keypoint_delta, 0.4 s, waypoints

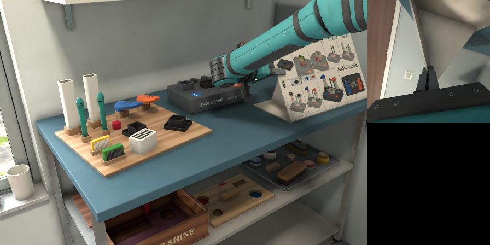R 316 322 1087, 90 16 41, -43 50 75, 3. Camera 471, -1 41 91, 100 3 0

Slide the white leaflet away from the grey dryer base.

R554501517495499510499494503
